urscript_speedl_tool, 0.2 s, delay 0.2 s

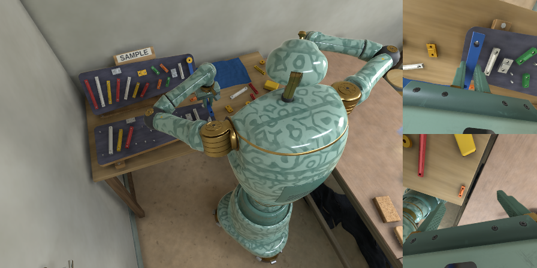R 435 944 937, -1 100 1, 60 0 80, 110. L -16 991 815, 1 100 0, -95 1 -30, 18. Base. Camera 1120, -4 84 54, 100 5 0

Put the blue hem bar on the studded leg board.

speedl(in_tool([0.000, 0.000, 0.000, 0.00, 0.00, 0.00]), a=5) # right
rq_move(0) # right
speedl(in_tool([-0.001, 0.000, 0.004, 0.00, 0.00, 0.00]), a=5) # left
rq_move(254) # left
set_base([0.000, 0.000, 0.00])
